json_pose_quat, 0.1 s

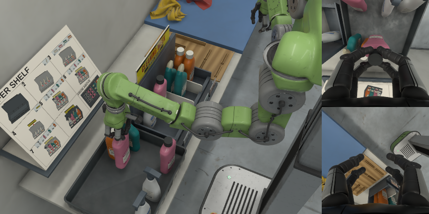R 249 -537 212, 0 0 -100, -70 71 0, 50, tips 18 -33 146, 18 33 147, -18 33 147, -18 -33 146. L 528 317 272, 2 1 -100, -4 100 1, 6, tips 20 10 145, 18 -12 145, -18 -9 144, -18 10 145. Base. Camera 105 874 1311, 26 -55 -79, -90 -43 0
{"right": {"position": [0.249, -0.537, 0.212], "rotation": [0.002, 0.380, -0.925, 0.000], "gripper": 0.050, "thumb": [0.018, -0.033, 0.146], "index": [0.018, 0.033, 0.147], "middle": [-0.018, 0.033, 0.147], "ring": [-0.018, -0.033, 0.146]}, "left": {"position": [0.528, 0.317, 0.272], "rotation": [0.010, -0.020, 1.000, 0.003], "gripper": 0.006, "thumb": [0.020, 0.010, 0.145], "index": [0.018, -0.012, 0.145], "middle": [-0.018, -0.009, 0.144], "ring": [-0.018, 0.010, 0.145]}, "base": [0.000, 0.000, 0.000]}

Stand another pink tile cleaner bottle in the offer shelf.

{"right": {"position": [0.250, -0.537, 0.212], "thumb": [0.019, -0.033, 0.146], "middle": [-0.018, 0.033, 0.146]}, "left": {"position": [0.497, 0.262, 0.286], "rotation": [0.000, -0.011, 1.000, 0.003], "gripper": 0.000, "thumb": [0.018, -0.005, 0.137], "index": [0.018, 0.013, 0.132], "middle": [-0.018, 0.012, 0.133], "ring": [-0.018, -0.013, 0.133]}}
